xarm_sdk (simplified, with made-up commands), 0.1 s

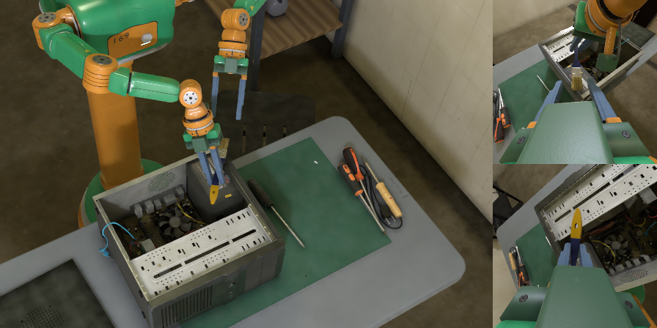R 522 23 238, 50 3 -86, -53 -78 -33, 16. L 400 118 297, 61 -44 -66, -55 -83 4, 50. Camera 1364 -487 1690, -47 33 -81, 51 86 6
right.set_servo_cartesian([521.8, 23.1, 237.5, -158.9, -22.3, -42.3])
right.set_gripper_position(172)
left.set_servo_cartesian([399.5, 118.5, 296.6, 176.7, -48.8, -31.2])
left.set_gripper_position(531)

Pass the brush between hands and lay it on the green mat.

right.set_servo_cartesian([522.0, 22.6, 236.9, -158.6, -22.3, -42.5])
right.set_gripper_position(0)
left.set_servo_cartesian([416.1, 106.0, 274.2, 179.5, -54.4, -37.0])
